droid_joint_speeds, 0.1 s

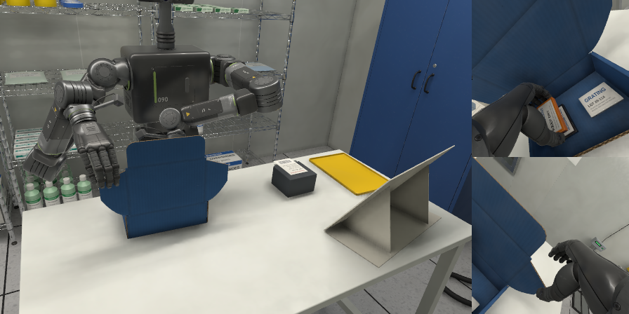R joints 26 39 5 130 46 -100 16, 429 -298 222, 20 3 -98, 97 17 20, 71, tips 15 4 125, 21 90 126, 4 89 126, -12 90 122, -27 91 109. L joints 91 1 -108 113 48 -87 114, 349 -92 79, 0 0 -100, -100 9 0, 76, tips 15 -1 124, 21 -91 126, 4 -92 126, -13 -91 121, -27 -88 109. Torso joints 347. Base. Camera 1207 -391 658, -77 45 -45, 47 88 6

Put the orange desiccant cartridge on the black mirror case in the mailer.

[0.00, 0.00, 0.00, 0.00, 0.00, 0.00, 0.00, 0.27, 0.000, 0.000, 0.000, 0.000, 0.000, 0.000, 0.000, 0.000, 0.000, 0.000, 0.000, 0.000, 0.000, 0.000, 0.000, -0.18, -0.06, -0.19, -0.16, -0.21, 0.11, 0.07, 0.37, 0.000, 0.000, 0.000, 0.000, 0.000, 0.000, 0.000, 0.000, 0.000, 0.000, 0.000, 0.000, 0.000, 0.000, 0.000, 0.000, 0.000, 0.000, 0.00]
